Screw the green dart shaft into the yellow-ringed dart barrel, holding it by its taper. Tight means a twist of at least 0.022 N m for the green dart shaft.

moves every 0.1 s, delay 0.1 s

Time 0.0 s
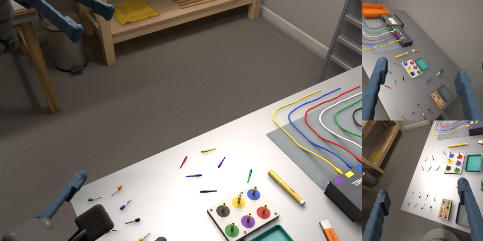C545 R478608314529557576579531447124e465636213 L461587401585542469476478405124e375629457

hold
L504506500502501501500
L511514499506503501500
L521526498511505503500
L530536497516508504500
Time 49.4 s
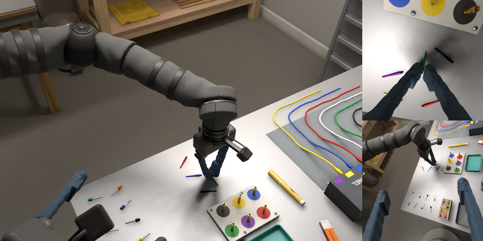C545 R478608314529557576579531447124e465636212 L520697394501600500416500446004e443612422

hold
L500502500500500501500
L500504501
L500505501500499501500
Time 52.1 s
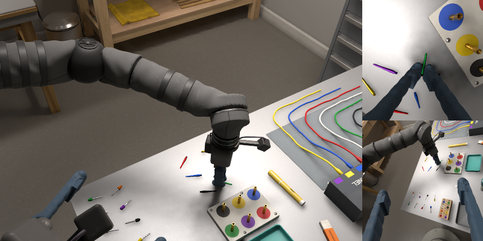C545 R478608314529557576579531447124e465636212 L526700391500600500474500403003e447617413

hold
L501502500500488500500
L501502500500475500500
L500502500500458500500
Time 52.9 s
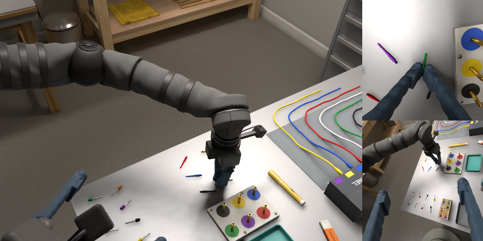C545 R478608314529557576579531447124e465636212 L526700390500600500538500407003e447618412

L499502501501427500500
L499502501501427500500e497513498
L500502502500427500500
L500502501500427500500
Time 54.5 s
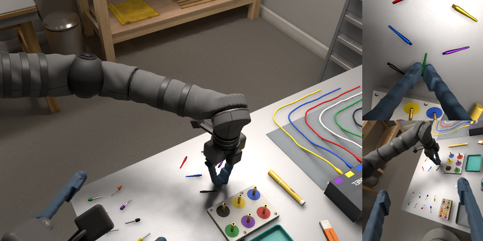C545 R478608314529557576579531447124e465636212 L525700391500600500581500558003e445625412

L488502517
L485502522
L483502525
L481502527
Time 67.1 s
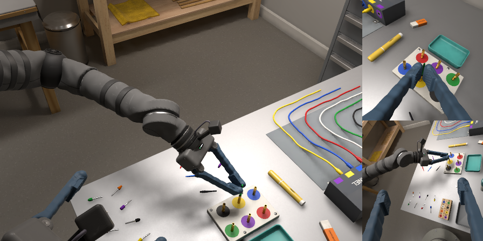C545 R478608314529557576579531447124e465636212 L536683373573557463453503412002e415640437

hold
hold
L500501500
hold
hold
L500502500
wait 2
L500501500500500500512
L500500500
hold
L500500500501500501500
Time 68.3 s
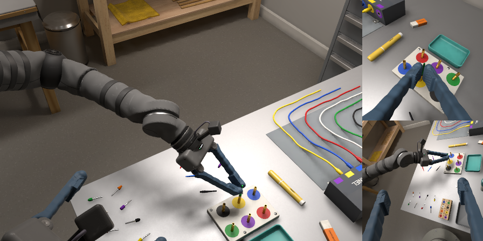C545 R478608314529557576579531447124e465636212 L536683373573557463453503412002e415640437

L500500500502500504500
L500501500504500508500
L501501500506500513500
L501502500509500517500
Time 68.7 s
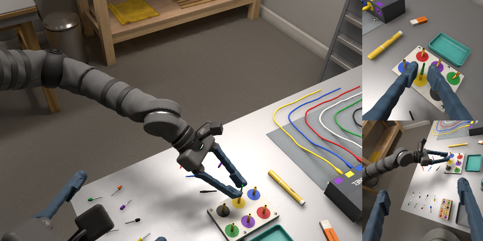C545 R478608314529557576579531447124e465636212 L536684373569563465453502412018e418637437

L501502500510500520500
L501502500511500522500
L500502500511500522500
L500502500511500523500
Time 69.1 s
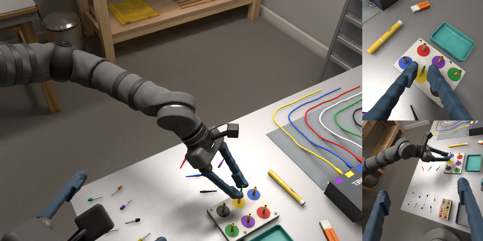C545 R478608314529558576578531446124e465636212 L536685372553580473452502412018e429628432

L500501500511500522500
L500501500512500522500
L500501500512500522500
L500501500512500522500
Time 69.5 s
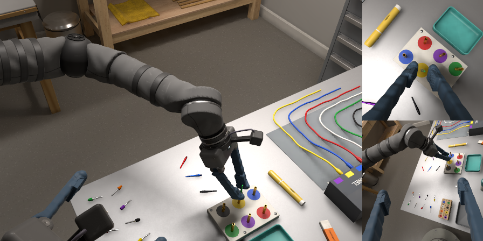C545 R478608314529558576578531446124e465636212 L536685373535592482452501412018e442619422

L500501500511500522500
L500500500511500521500
L501499500510500519500
L501499499508496516500
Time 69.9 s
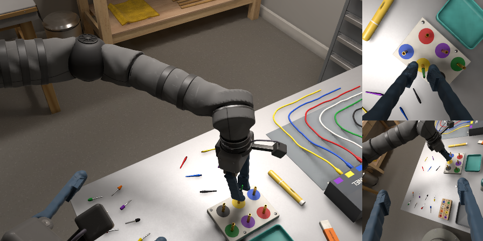C545 R478608314529558576578531446124e465636212 L536686373511599494451500413018e453611404

L500499499505479511500
L500499500502459506500
L500500501501444502500
L500500500501436500500
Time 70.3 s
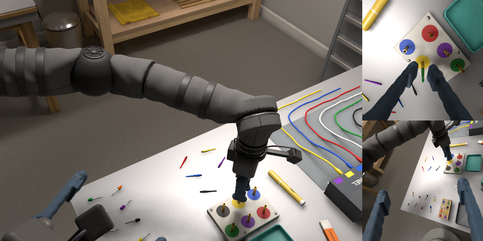C545 R478608314529558576578531446124e465636212 L536686373500600499484499401018e456609393

L500500500501434500500
L500500500501433500500
L500500500500432500500
L500501500500432500500
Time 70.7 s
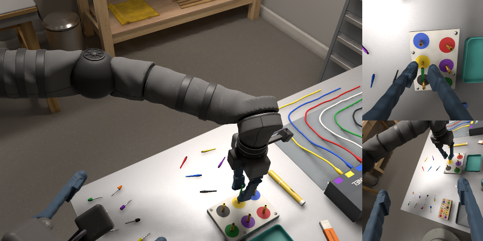C545 R478608314529557576579531447124e465636212 L536686372500600500554500416018e456610393

L500500500500432500500
L500500500500432500500
L500500500500432500500
L500500500500433500500e499508499
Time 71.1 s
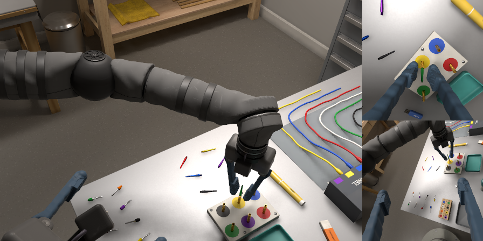C545 R478608314529557576579531447124e465636212 L536686372500600500594500467018e456612393

L499500500500433500500
L499500500500433500500
L500500501501432500500
L500501500500432501500
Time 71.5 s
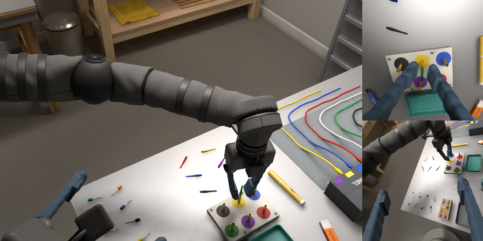C545 R478608314529557576579531447124e465636212 L536686373500600500592500539018e455614393

L500501500500432500500
L500500500500436500500
L500500500500453500500
L500500500500473500500
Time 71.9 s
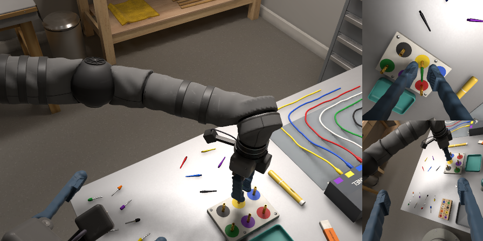C545 R478608314529557576579531447124e465636212 L536686373500600500537500593018e455615392

hold
L500500500
hold
hold
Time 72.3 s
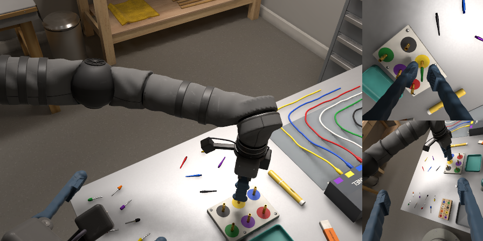C545 R478608314529557576579531447124e465636212 L536686373500600500527500596018e455616392

L500500499500500500494
L500500499500500500482
hold
hold
hold
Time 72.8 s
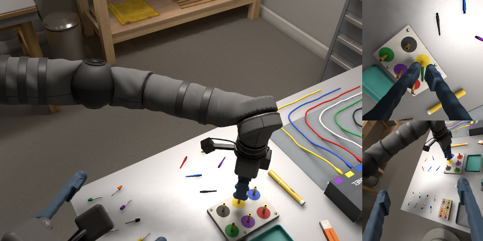C545 R478608314529557576579531447124e465636212 L536686372500600500527500596004e455616392

L500500500500504500500
L500500500500523500500
L500500500500545500500
L500500500500562500500
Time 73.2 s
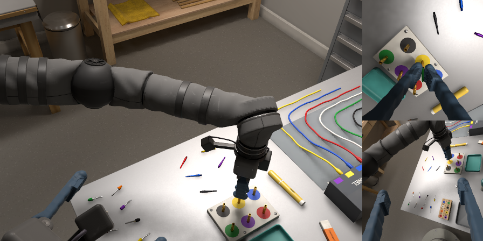C545 R478608314529557576579531447124e465636212 L536686372500600500546500589003e455615392

L500500500500570500500
L500500500500573500500
L500500500500574500500
L500500500500574500500
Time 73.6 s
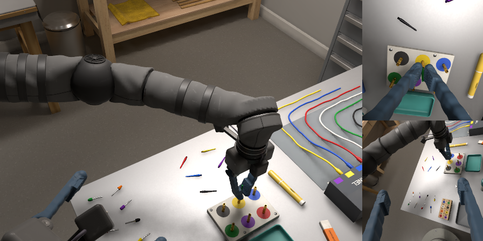C545 R478608314529557576579531447124e465636212 L536686372500600500598500520003e456613393

L500500500500574500500
L501500500500575500500
L501500500500575500500
L501500500500575500500
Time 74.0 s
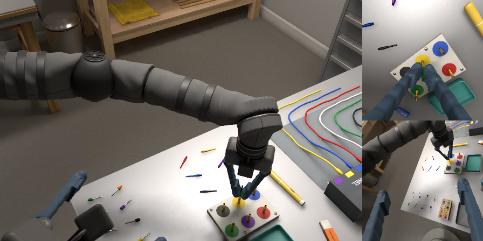C545 R478608314529557576579531447124e465636212 L536686372499600500587501451003e456611392

L501500500500574500500
L501500500500574499500
L501500500500575499500
L501500500500575500500
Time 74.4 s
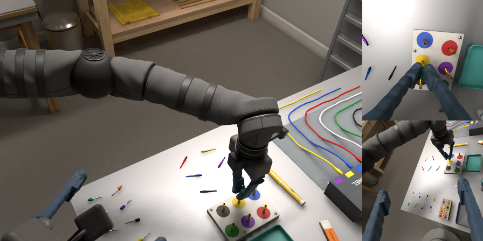C545 R478608314529557576579531447124e465636212 L536686372500600500523500403003e456609393

L501500500500575500500
L501500500500575500500
L501500500499575500500
L501500500499574500500
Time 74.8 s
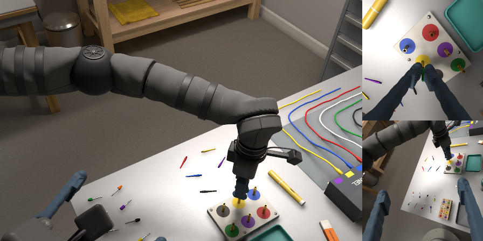C545 R478608314529557576579531447124e465636212 L536686372500600501444500417003e456607393

L501500500499574500500
L501500500500575500500
L501500499500575500500
L501500499500575500500
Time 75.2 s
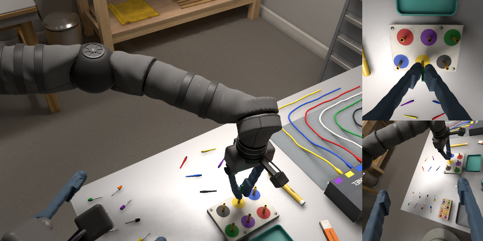C545 R478608314529557576579531447124e465636212 L536686372500600500400500495003e457606393

L501500499500574500500
L501500499500575500500
L500500500500571500510
L500500500500552500506
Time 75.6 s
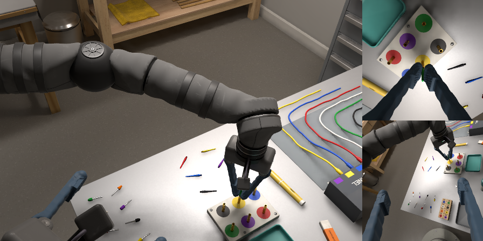C545 R478608314529557576579531447124e465636212 L536686372500600500421500561003e457605393

L500500500500530500500
hold
hold
hold
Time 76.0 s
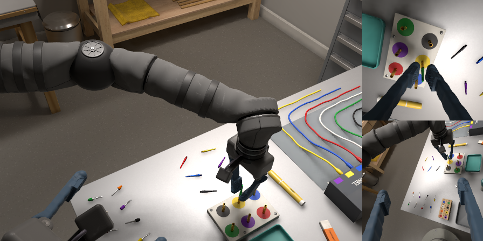C545 R478608314529557576579531447124e465636212 L536686372500600500439500579012e457605393

L500500500500496500500
L500500500500477500500
L500500500500455500500e500505499
L500500499500438500500e499506500
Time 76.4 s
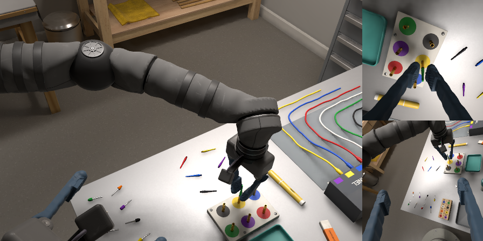C545 R478608314529557576579531447124e465636212 L536686372500600500419500559012e457605393

L500500499500430500500
L500500500500427500500
L500500500500426500500
L500500500500425500500
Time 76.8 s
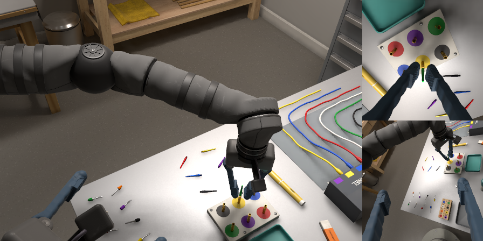C545 R478608314529557576579531447124e465636212 L536686372499600500401499484012e457606392

L500500500501425500500
L500500500501425500500
L500500500501426499500
L500500500500426499500
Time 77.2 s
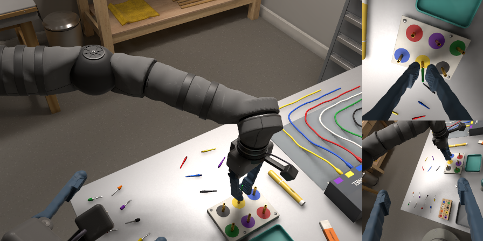C545 R478608314529557576579531447124e465636212 L536686372499600500437500422012e457607392

L500500500500425499500
L500500500500425500500
L500500500500425500500e499507499
L500500500500426500500
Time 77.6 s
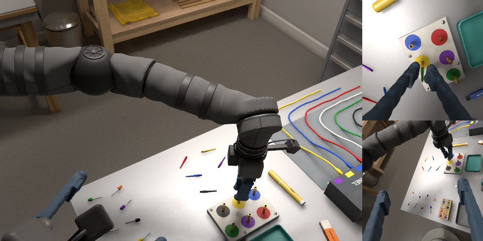C545 R478608314529557576579531447124e465636212 L536686372500600500514500401012e456608393

L500500501500426500500
L500500501501425500500
L500501500501425500500
L500500499501425500500
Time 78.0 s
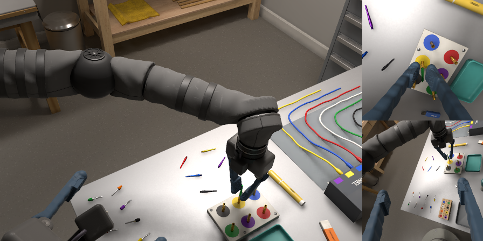C545 R478608314529557576579531447124e465636212 L536686372500600500588500452012e456610393

L500500500500425500500
L500500500500426500500
L500500500500426500500
L500500500500426500500
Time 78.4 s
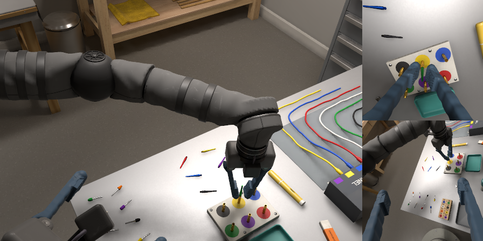C545 R478608314529557576579531447124e465636212 L536686372500600500595500531012e456612393

L500500500500425500500
L500500500501425500500
L500500500501429500500e499509498
L500500500500448500500
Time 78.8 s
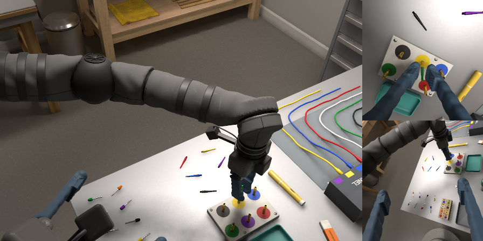C545 R478608314529557576579531447124e465636212 L536686372500600500551500586012e456613392

hold
L500501500500488500500
L500500500
hold
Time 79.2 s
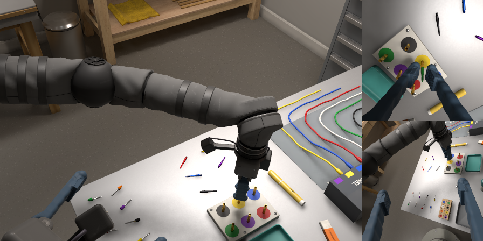C545 R478608314529557576579531447124e465636212 L536686372500600500528500596012e455615392

hold
L500500500500500500488
hold
hold
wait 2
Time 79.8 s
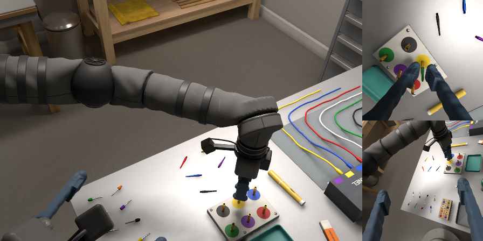C545 R478608314529557576579531447124e465636212 L536686372500600500528500596004e455615392

hold
L500500500500504500500
L500500500500523500500
L500500500500545500500
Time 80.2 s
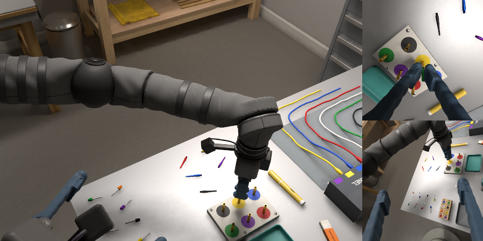C545 R478608314529557576579531447124e465636212 L536686372500600500534500594004e455615392

L500500500500562500500
L500500500500570500500
L500500500500573500500
L500500500500574500500
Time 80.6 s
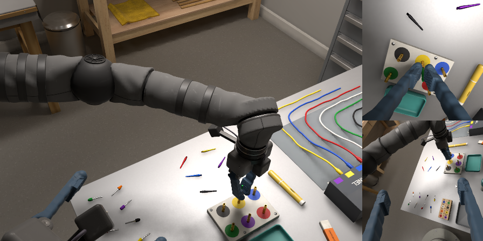C545 R478608314529557576579531447124e465636212 L536686372500600500592500540004e456613393

L500500500500574500500
L500500500500574500500
L501500500500574500500
L501500500500575500500
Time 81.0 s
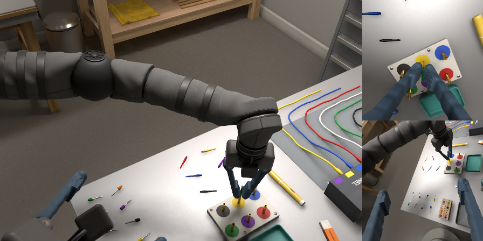C545 R478608314529557576579531447124e465636212 L536686372500600500592500460004e456611393

L501500500500575500500
L501500500500575500500
L501500500500574500500
L501500500500574500500
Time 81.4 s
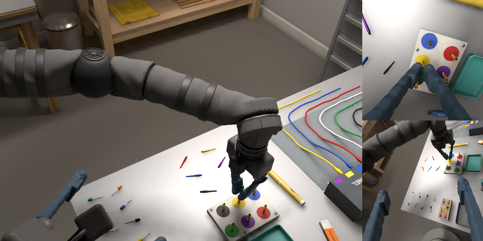C545 R478608314529557576579531447124e465636212 L536686372499600500533501406004e456609393

L501500500500574500500
L501500500499575500500
L501500500499575500500
L501500500499575500500
